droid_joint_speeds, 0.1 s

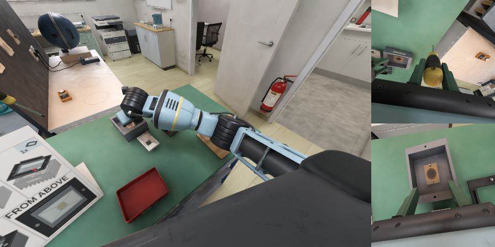R joints 88 1 -65 74 -142 75 35, 626 88 93, 52 29 -81, 47 -88 -1, 63. L joints 136 49 -97 65 -80 88 144, 625 411 318, 32 -11 -94, 76 62 18, 33. Torso joints 446. Base. Head -18 47. Camera 168 -24 499, 65 -21 -73, -31 -95 0

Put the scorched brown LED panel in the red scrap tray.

[0.23, -0.48, 0.05, -1.12, 0.13, -0.44, -0.42, 0.42, 0.00, 0.00, 0.00, -0.01, 0.00, 0.00, 0.00, 1.00, 0.000, 0.000, 0.000, 0.00, 0.00, 0.00]
